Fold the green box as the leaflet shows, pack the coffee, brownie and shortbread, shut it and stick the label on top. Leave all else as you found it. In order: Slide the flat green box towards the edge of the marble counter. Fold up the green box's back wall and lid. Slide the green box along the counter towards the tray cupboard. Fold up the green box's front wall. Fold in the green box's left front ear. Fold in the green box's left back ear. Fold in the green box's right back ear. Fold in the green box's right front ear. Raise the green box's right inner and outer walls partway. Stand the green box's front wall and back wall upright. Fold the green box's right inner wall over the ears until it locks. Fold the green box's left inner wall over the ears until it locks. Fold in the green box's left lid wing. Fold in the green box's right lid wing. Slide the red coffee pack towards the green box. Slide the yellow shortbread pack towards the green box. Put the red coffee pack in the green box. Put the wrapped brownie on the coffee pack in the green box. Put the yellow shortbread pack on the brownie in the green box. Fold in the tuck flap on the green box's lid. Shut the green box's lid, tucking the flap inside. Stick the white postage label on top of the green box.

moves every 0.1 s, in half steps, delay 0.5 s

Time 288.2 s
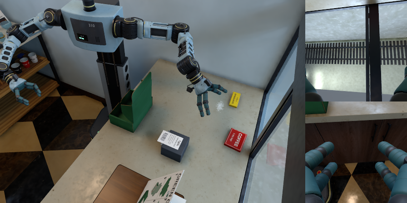C548 R341717452574550455448500414064t519460631i519540631m481540631r481460631e296678553 L579686414562563453560501580112t519587618i519414619m481413618r481585619e542655516

hold
hold
hold
hold
hold
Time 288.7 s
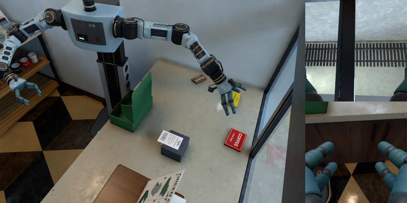C548 R342717452574550455448500414064t519460631i519540631m481540631r481460631e296678553 L606691421565565460552500585112t519587618i519414619m481413618r481585619e542656515

R499506502 L497504501
R498516504e500516500 L497514503e499516497
R498530504e500532500 L497528503e499532497
R498544504e500546500 L498542504e501548498
R499554502e501554498 L499552502e499552497
R499562502e501558498 L499562502e499554497
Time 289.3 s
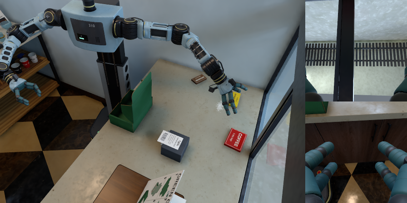C548 R341717452574550455448500414064t519460631i519540631m481540631r481460631e296678553 L606691421565564460552500585112t519587618i519414619m481413618r481585619e542656514

R499564502e501560498 L499562502e499556497
R499562502e501560498 L498560504e501558498
R499558502e501558498 L498556504e501558498
R498556504e500556500 L498554504e501556498
R497554503e500556500 L499554502e499556497
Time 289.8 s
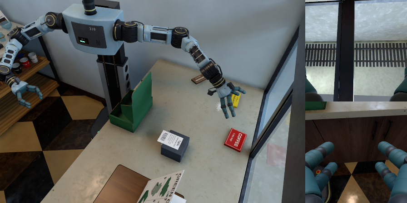C548 R341723452574550455448500414064t519460631i519540631m481540631r481460631e296685553 L606698421565564460552500585112t519587618i519414619m481413618r481585619e542662514

R497554503e500558500 L499554502e499556497
R499554502e501558498 L499552502e499558497
R499554502e501556498 L498552504e500556500
R499552502e501554498 L498550504e500554500
R499550502e500552500 L498550504e500552500
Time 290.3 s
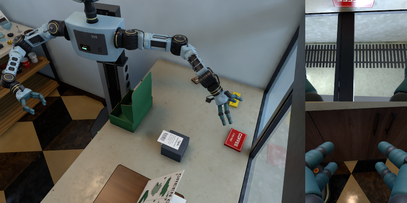C548 R342737452574550455448500414064t519460631i519540631m481540631r481460631e296697553 L606711421566564460552500585112t519587618i519414619m481413618r481585619e542674514

R499552502e500552500 L499550502e499552497
R499550502e500552500 L499548502e499552497
R498552504e500552500 L499550502e501550498
R498550504e500552500 L498548504e500552500
R498546504e500550500 L498544504e500552500
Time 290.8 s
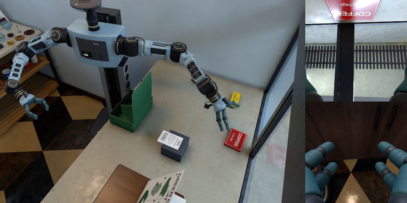C548 R341748452574550455448500414064t519460631i519540631m481540631r481460631e296709553 L606723421565564460552500585112t519587618i519414619m481413618r481585619e542686514

R499534502e498544499 L498532504e501548498
R499520502 L499518502e500534496
Le500514500
hold
hold
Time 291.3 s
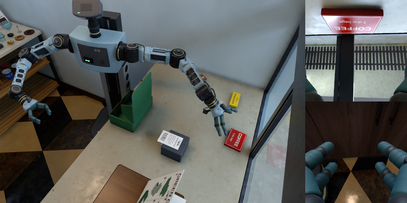C548 R341759452574550455448500414064t519460631i519540631m481540631r481460631e296720553 L606734421565564460552500585112t519587618i519414619m481413618r481585619e542697514

hold
hold
L515508487t500496502i500505503m500505503r500495503
L532518472500502500500
L545526463t500496502m500505503
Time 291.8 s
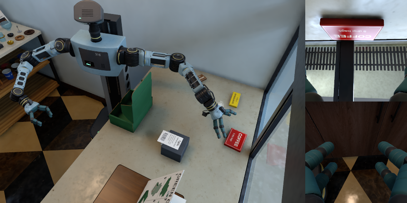C548 R341764452574550455448500414064t519460631i519540631m481540631r481460631e296725553 L606738421565564460552500585112t519587618i519414619m481413618r481585619e542703514

L548532460500502500500t500499500m500501501
L543540467500502500500t500496502i500507503m500506503r500493503
L535546474t500499501i500502501m500501501r500498501
L527544483t500495503i500506503m500506503r500494503
L519536491t499500500i500498499m500499499r500503499
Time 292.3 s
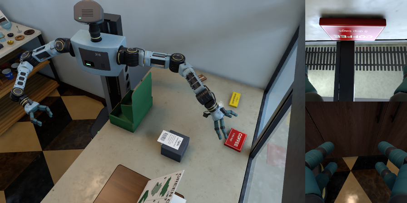C548 R341764452574550455448500414064t519460631i519540631m481540631r481460631e296726553 L608740419565564460552500585112t519584620i519417621m481416620r481582621e541703511

L511522496
Lt500502499r500504498
Li500498499
Lt500494504i500505503m500506504r500493504
Lt500487508i500511507m500512508r500487508
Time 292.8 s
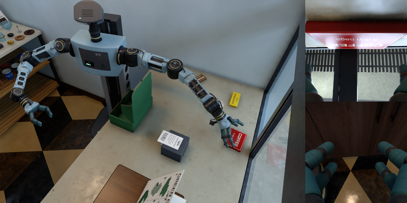C548 R341764452574550455448500414064t519460631i519540631m481540631r481460631e296725553 L617749412564565459554500584112t519580622i519422623m481421623r481577624e537702496

Lt500487508
Lt500488505i500510506m500512506r500489505
Lt500499500i500499500m500503501r500498501
L499500502498500499500t500498501i500506502m500504501r500497501
Lt500495502i500512504m500507502r500493502
